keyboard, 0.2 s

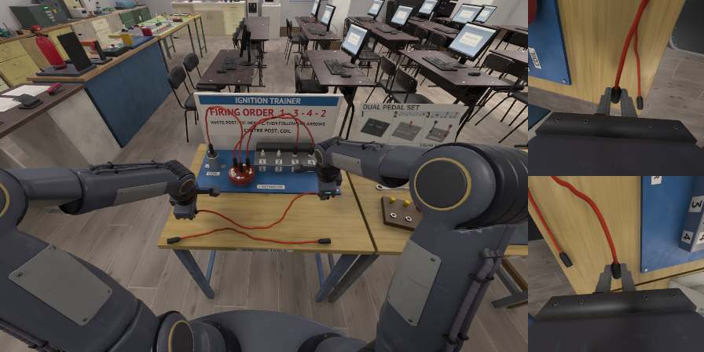R 209 549 457, 14 98 16, 8 -17 98, 16. L -243 570 398, -12 97 22, 0 23 -97, 16. Base. Head 5 45. Camera 1469, 0 71 71, 100 0 0

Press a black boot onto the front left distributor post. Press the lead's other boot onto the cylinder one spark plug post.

R> a20 r10 w24 i3 e3 j6 x16 L> d9 r16 w13 i3 q5 l7 x16
